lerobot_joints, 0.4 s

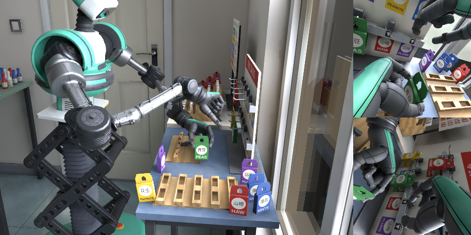R joints 49 45 -46 110 61 -52 -48, 558 -87 177, 61 0 -79, 9 99 6, 18, tips 15 23 125, 15 70 125, 7 44 73, -10 40 66, -21 39 59. L joints 52 35 -82 101 -9 -26 139, 497 -87 78, 10 -88 -47, -99 -10 -1, 30, tips 15 -14 124, 15 -76 126, 6 -44 64, -10 -41 57, -21 -40 52. Torso joints 255. Base. Camera 528 -1213 583, -11 94 -33, 99 11 0
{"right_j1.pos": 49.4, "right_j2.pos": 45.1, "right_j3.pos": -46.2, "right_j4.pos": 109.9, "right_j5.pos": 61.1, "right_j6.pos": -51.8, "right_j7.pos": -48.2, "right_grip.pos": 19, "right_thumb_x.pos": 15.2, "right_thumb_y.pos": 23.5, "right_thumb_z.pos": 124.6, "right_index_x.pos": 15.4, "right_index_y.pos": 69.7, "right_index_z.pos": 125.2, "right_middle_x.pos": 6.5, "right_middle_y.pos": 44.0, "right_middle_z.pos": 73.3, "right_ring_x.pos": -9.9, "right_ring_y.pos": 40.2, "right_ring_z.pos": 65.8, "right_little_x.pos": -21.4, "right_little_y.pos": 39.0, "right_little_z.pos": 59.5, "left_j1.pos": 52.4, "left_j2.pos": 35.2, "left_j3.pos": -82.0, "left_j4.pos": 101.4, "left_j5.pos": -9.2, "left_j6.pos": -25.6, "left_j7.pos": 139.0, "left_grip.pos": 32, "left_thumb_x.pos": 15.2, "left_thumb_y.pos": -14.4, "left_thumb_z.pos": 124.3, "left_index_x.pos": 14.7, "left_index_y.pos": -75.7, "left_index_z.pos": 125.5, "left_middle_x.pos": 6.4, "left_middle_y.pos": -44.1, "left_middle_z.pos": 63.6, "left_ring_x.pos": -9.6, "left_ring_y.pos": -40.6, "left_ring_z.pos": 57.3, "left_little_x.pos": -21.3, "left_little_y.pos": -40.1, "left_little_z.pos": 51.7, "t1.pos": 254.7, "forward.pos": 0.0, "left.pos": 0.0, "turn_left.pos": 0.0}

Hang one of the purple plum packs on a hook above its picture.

{"right_j1.pos": 48.3, "right_j2.pos": 51.0, "right_j3.pos": -42.6, "right_j4.pos": 112.0, "right_j5.pos": 79.5, "right_j6.pos": -65.0, "right_j7.pos": -40.7, "right_grip.pos": 19, "right_thumb_x.pos": 15.3, "right_thumb_y.pos": 23.5, "right_thumb_z.pos": 124.7, "right_index_x.pos": 15.3, "right_index_y.pos": 69.5, "right_index_z.pos": 125.1, "right_middle_x.pos": 6.5, "right_middle_y.pos": 43.9, "right_middle_z.pos": 74.3, "right_ring_x.pos": -9.9, "right_ring_y.pos": 40.2, "right_ring_z.pos": 65.2, "right_little_x.pos": -21.1, "right_little_y.pos": 39.1, "right_little_z.pos": 59.0, "left_j1.pos": 46.3, "left_j2.pos": 42.8, "left_j3.pos": -73.3, "left_j4.pos": 121.6, "left_j5.pos": -12.9, "left_j6.pos": -56.3, "left_j7.pos": 145.3, "left_grip.pos": 16, "left_thumb_x.pos": 15.2, "left_thumb_y.pos": -29.3, "left_thumb_z.pos": 122.3, "left_index_x.pos": 16.3, "left_index_y.pos": -60.9, "left_index_z.pos": 123.2, "left_middle_x.pos": 6.4, "left_middle_y.pos": -44.8, "left_middle_z.pos": 62.4, "left_ring_x.pos": -10.1, "left_ring_y.pos": -43.0, "left_ring_z.pos": 55.9, "left_little_x.pos": -21.5, "left_little_y.pos": -41.6, "left_little_z.pos": 50.4, "t1.pos": 255.7, "forward.pos": 0.0, "left.pos": 0.1, "turn_left.pos": 0.0}
